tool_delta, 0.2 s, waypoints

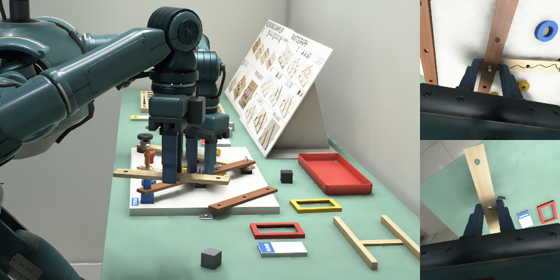R -49 303 990, -1 100 -1, 16 1 99, 24. L -10 408 1350, 0 100 0, -72 0 70, 37. Base. Camera 442, 1 25 97, 100 -2 0

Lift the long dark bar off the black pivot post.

R500500500500500500494 L500500502 B500500500
